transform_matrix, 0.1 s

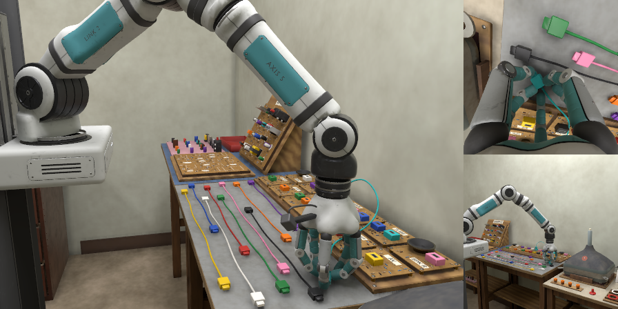R 556 -332 16, -1 -1 -100, 58 81 -1, 45, tips 0 -31 147, 15 -2 141, 18 25 147, -18 25 147, -15 -2 141. Base. Camera 237 -888 373, 24 95 -22, 97 -24 0
matrix: -0.813 0.582 -0.009 0.556 0.582 0.813 -0.008 -0.332 0.002 -0.012 -1.000 0.016; gripper: 0.045; thumb: 0.000 -0.031 0.147; index: 0.015 -0.002 0.141; middle: 0.018 0.025 0.147; ring: -0.018 0.025 0.147; little: -0.015 -0.002 0.141
base: 0.000 0.000 0.000

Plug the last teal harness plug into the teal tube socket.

matrix: -0.813 0.582 -0.009 0.561 0.582 0.813 -0.009 -0.325 0.002 -0.012 -1.000 0.026; index: -0.003 0.000 0.130; ring: -0.018 0.025 0.146; little: 0.003 0.000 0.130
